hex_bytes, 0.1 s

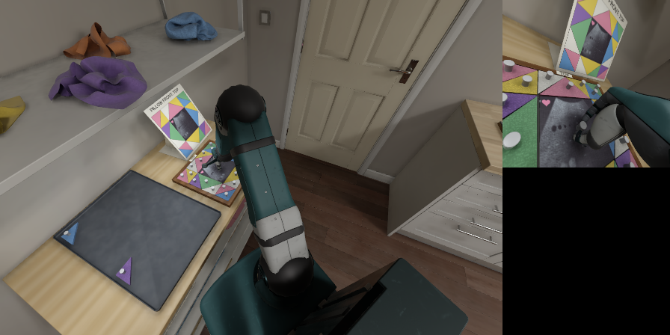R -161 731 637, -6 100 3, -33 -5 94, 11, tips 15 28 125, 15 65 125, 7 43 66. Base. Camera 769, 0 76 65, 100 0 0

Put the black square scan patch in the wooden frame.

8028027DA800800800E4480080080080080080080080481E800800800
